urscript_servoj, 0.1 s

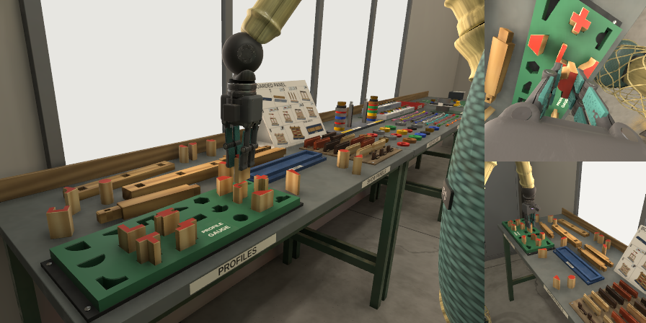R joints 154 11 16 125 -30 -35 -45, 588 -156 134, 1 0 -100, -98 19 -1, 22. Torso joints 549. Base. Camera 300 518 354, 37 -88 -29, -92 -39 1
servoj([2.6964, 0.1988, 0.2709, 2.1893, -0.5186, -0.6108, -0.7800])
rq_move(205)
set_torso([0.549])
set_base([0.000, 0.000, 0.0000])

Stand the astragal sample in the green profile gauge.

servoj([2.7635, 0.1899, 0.2003, 2.2948, -0.4923, -0.5570, -0.6939])
rq_move(224)
set_base([0.000, 0.000, 0.0006])
